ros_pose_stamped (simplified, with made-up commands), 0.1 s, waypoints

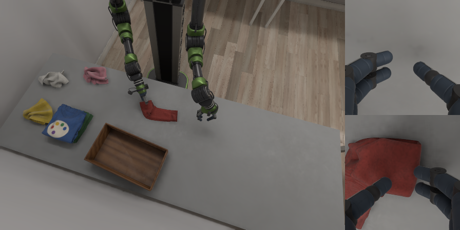R 455 -7 833, 22 14 -97, -75 -61 -26, 28, tips 0 -22 144, 12 22 146, -12 23 146. L 519 400 906, 18 -1 -98, -3 100 -1, 26, tips 0 22 146, 12 -21 147, -12 -21 147. Base. Camera 870 273 1835, -33 -7 -94, -23 97 1
right_pose: {position: {x: 0.4553, y: -0.0073, z: 0.8332}, orientation: {x: -0.894, y: 0.428, z: -0.068, w: 0.111}}
right_gripper: {position: 0.0276}
right_thumb: {thumb_x: 0.0000, thumb_y: -0.0221, thumb_z: 0.1444}
right_index: {index_x: 0.0115, index_y: 0.0223, index_z: 0.1463}
right_middle: {middle_x: -0.0115, middle_y: 0.0228, middle_z: 0.1460}
left_pose: {position: {x: 0.5192, y: 0.4003, z: 0.9063}, orientation: {x: -0.015, y: 0.996, z: -0.005, w: 0.088}}
left_gripper: {position: 0.0264}
left_thumb: {thumb_x: 0.0000, thumb_y: 0.0225, thumb_z: 0.1455}
left_index: {index_x: 0.0115, index_y: -0.0206, index_z: 0.1468}
left_middle: {middle_x: -0.0115, middle_y: -0.0214, middle_z: 0.1466}
base: {forward: 0.0000, left: 0.0000, turn_left: 0.000}

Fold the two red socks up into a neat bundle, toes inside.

right_pose: {position: {x: 0.4553, y: -0.0073, z: 0.8236}, orientation: {x: -0.899, y: 0.419, z: -0.067, w: 0.112}}
right_gripper: {position: 0.0172}
right_thumb: {thumb_x: 0.0000, thumb_y: -0.0141, thumb_z: 0.1424}
right_index: {index_x: 0.0115, index_y: 0.0153, index_z: 0.1443}
right_middle: {middle_x: -0.0115, middle_y: 0.0158, middle_z: 0.1450}
left_pose: {position: {x: 0.5188, y: 0.3997, z: 0.9062}, orientation: {x: -0.015, y: 0.996, z: -0.005, w: 0.088}}
left_gripper: {position: 0.0261}
left_thumb: {thumb_x: 0.0000, thumb_y: 0.0236, thumb_z: 0.1458}
left_index: {index_x: 0.0115, index_y: -0.0209, index_z: 0.1469}
left_middle: {middle_x: -0.0115, middle_y: -0.0210, middle_z: 0.1465}
base: {forward: 0.0000, left: -0.0001, turn_left: 0.000}
